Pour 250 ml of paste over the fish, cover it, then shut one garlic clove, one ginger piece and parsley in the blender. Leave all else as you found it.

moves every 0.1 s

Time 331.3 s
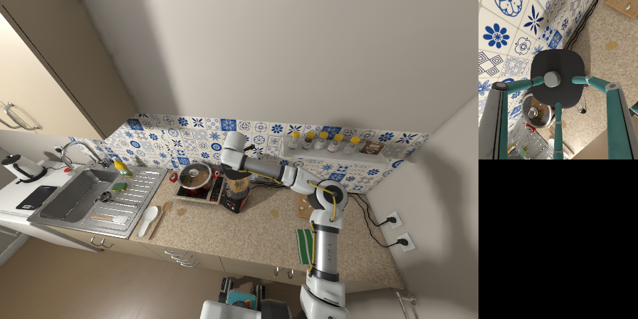C547 R502671402503591541491541409069t500459700i535520699m465521699e577620321

R498491464521494498500
R498491466519495498500
R498493468517495499500
R498494474514496499500
R498495480511497499500
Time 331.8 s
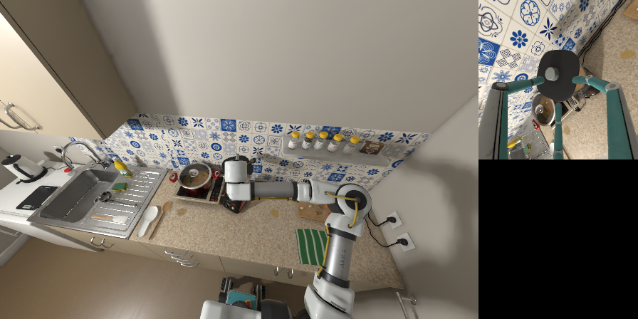C547 R498664386501575566498566425069t500459700i535520699m465521699e585614312

R498497487507498499500e509497494
hold
R498499497
hold
hold
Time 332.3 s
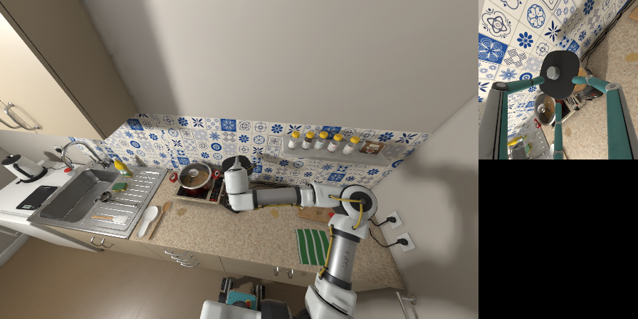C547 R498663383500571571500571429069t500459700i535520699m465521699e586613310

hold
hold
hold
R498499500
hold
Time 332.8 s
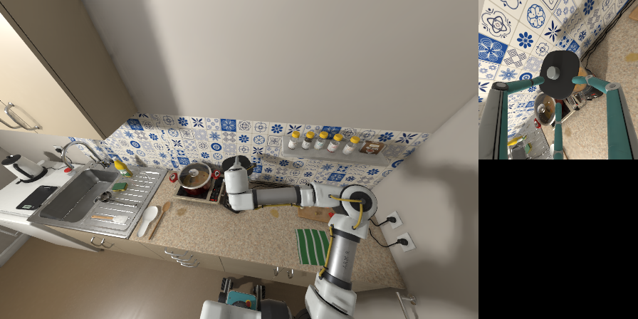C547 R498663383500571571500571429069t500459700i535520699m465521699e586613310

hold
hold
hold
hold
hold
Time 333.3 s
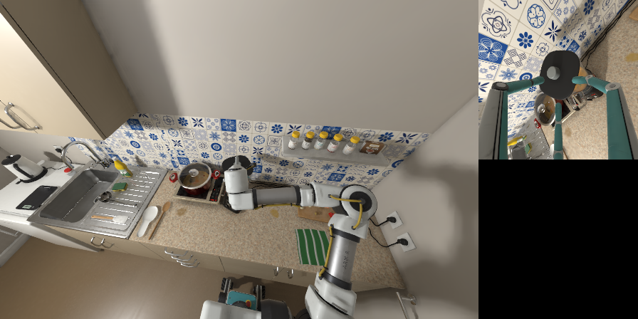C547 R498663384500571571500571429069t500459700i535520699m465521699e586613311

hold
hold
hold
hold
hold
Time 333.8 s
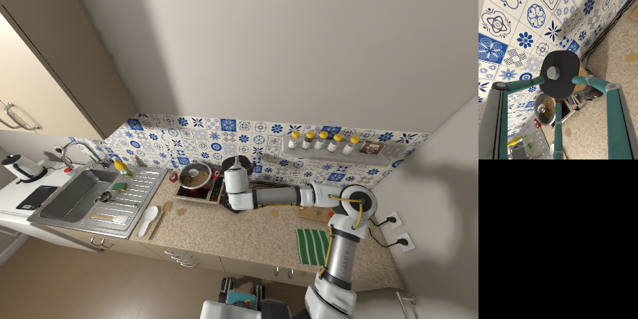C547 R498663384500571571500571429069t500459700i535520699m465521699e586613311

hold
hold
hold
hold
hold
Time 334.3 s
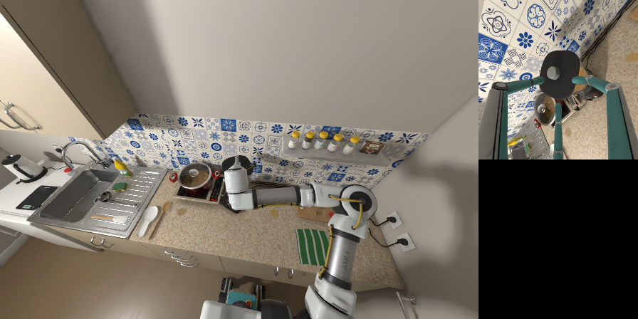C547 R498663384500571571500571429069t500459700i535520699m465521699e586613310

hold
hold
hold
hold
hold
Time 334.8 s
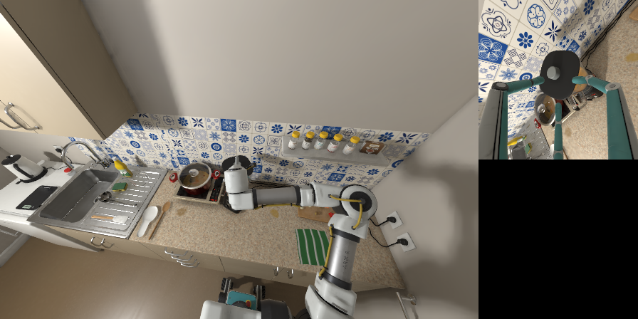C547 R498663384500571571500571429069t500459700i535520699m465521699e586613310

hold
hold
hold
hold
hold
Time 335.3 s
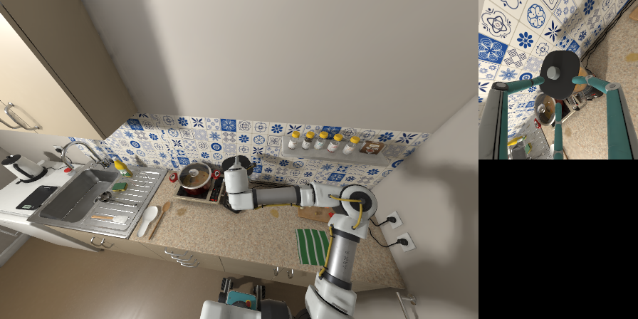C547 R498663384500571571500571429069t500459700i535520699m465521699e586613310

hold
hold
hold
hold
hold
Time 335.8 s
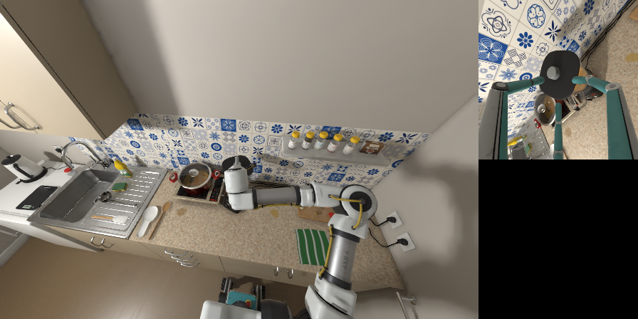C547 R498663384500571571500571429069t500459700i535520699m465521699e586613310

hold
hold
hold
hold
hold
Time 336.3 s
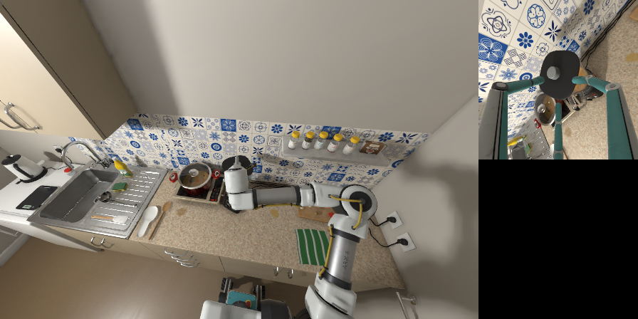C547 R498663384500571571500571429069t500459700i535520699m465521699e586613310

hold
hold
hold
hold
hold
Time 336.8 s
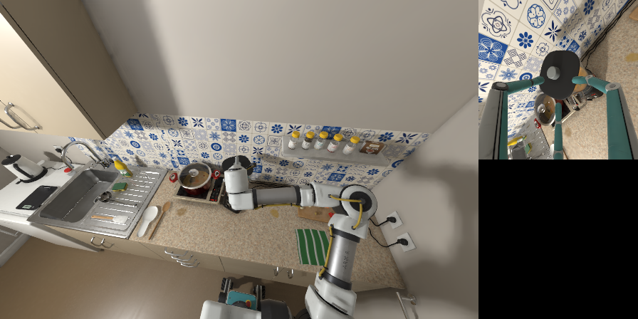C547 R498663384500571571500571429069t500459700i535520699m465521699e586613310

hold
hold
hold
hold
hold
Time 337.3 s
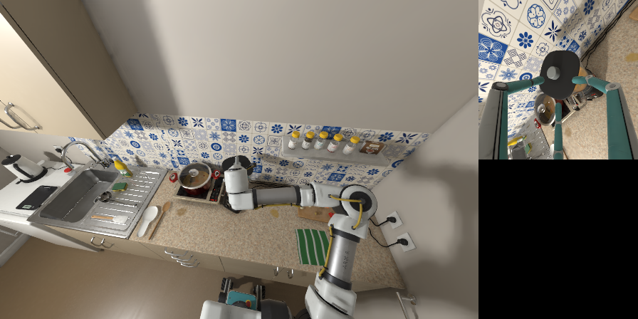C547 R498663384500571571500571429069t500459700i535520699m465521699e586613310

hold
hold
hold
hold
hold
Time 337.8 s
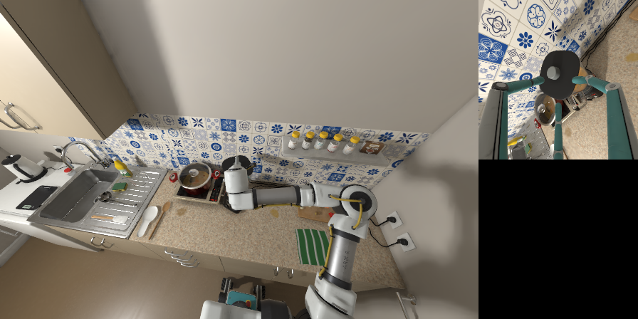C547 R498663384500571571500571429069t500459700i535520699m465521699e586613310

hold
hold
hold
hold
hold
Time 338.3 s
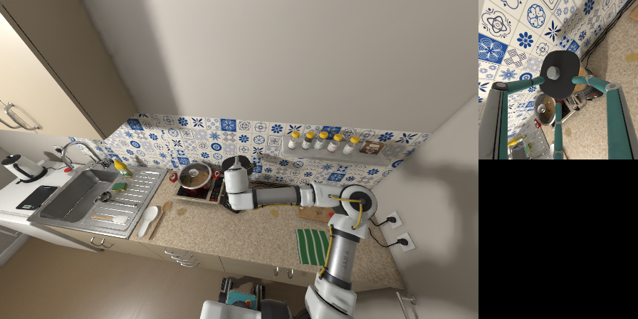C547 R498663384500571571500571429069t500459700i535520699m465521699e586613310

hold
hold
hold
hold
hold
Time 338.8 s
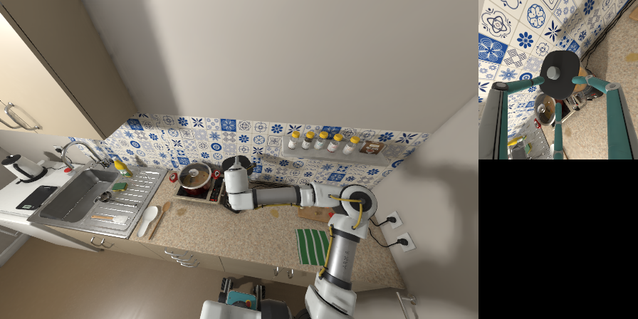C547 R498663384500571571500571429069t500459700i535520699m465521699e586613310

hold
hold
hold
hold
hold
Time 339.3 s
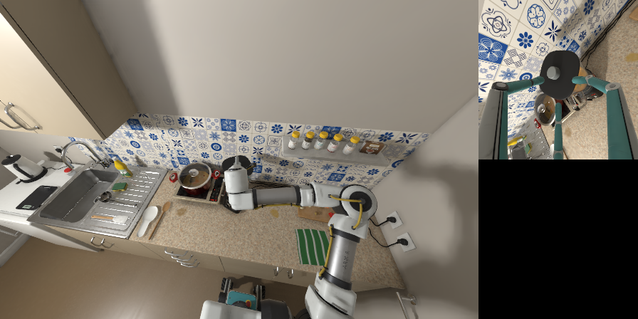C547 R498663384500571571500571429069t500459700i535520699m465521699e586613310

hold
hold
hold
hold
hold
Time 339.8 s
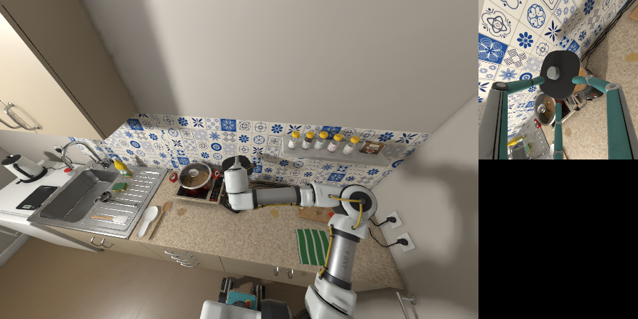C547 R498663384500571571500571429069t500459700i535520699m465521699e586613310

hold
hold
hold
hold
hold
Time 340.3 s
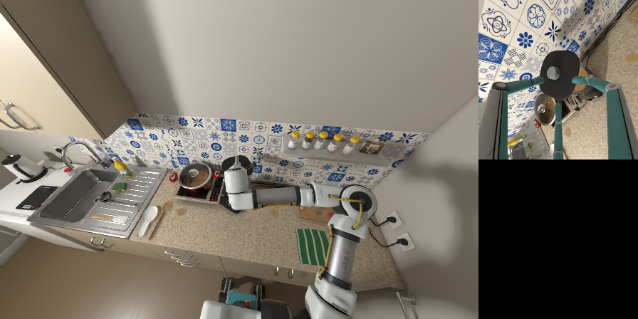C547 R498663384500571571500571429069t500459700i535520699m465521699e586613310

hold
hold
hold
hold
hold
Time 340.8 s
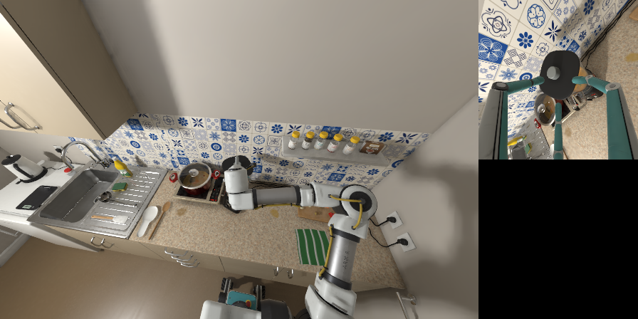C547 R498663384500571571500571429069t500459700i535520699m465521699e586613310

hold
hold
hold
hold
hold
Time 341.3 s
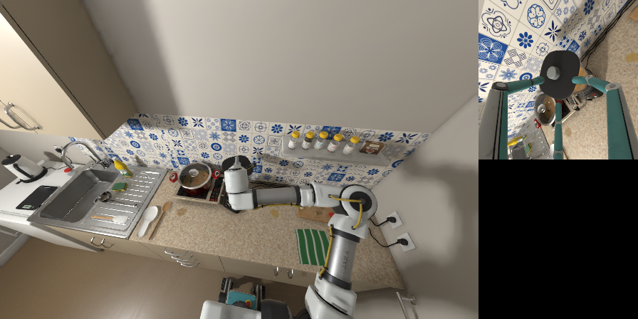C547 R498663384500571571500571429069t500459700i535520699m465521699e586613310

hold
hold
hold
hold
hold
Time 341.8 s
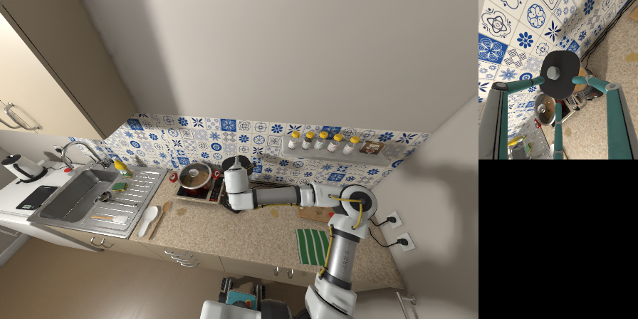C547 R498663384500571571500571429069t500459700i535520699m465521699e586613310

hold
hold
hold
hold
hold
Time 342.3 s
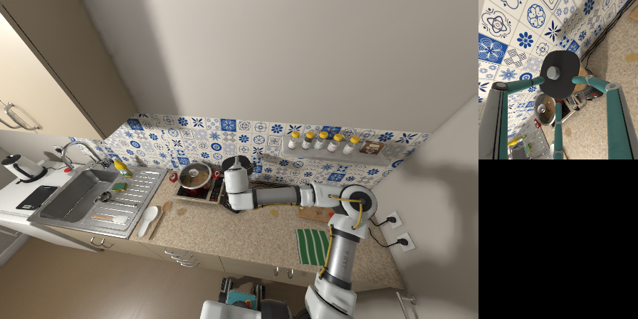C547 R498663384500571571500571429069t500459700i535520699m465521699e586613310

hold
hold
hold
hold
hold
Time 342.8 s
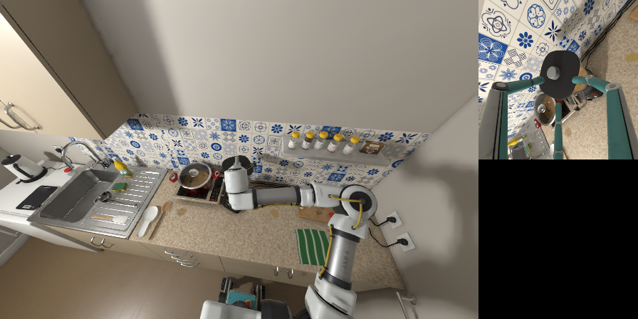C547 R498663384500571571500571429069t500459700i535520699m465521699e586613310

hold
hold
hold
hold
hold
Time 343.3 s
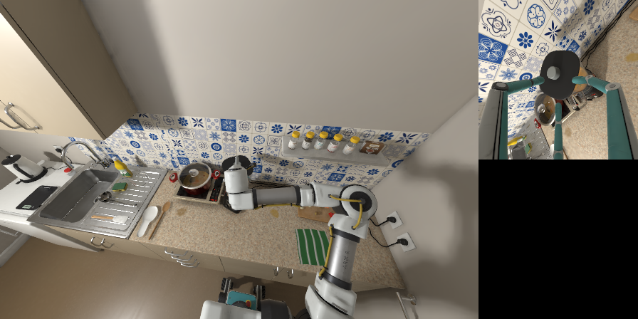C547 R498663384500571571500571429069t500459700i535520699m465521699e586613310

hold
hold
hold
hold
hold
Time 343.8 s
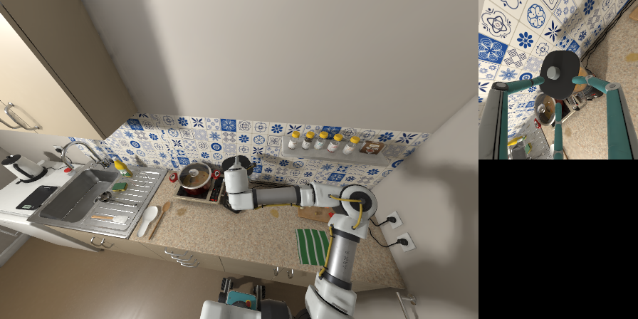C547 R498663384500571571500571429069t500459700i535520699m465521699e586613310

hold
hold
hold
hold
hold
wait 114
done
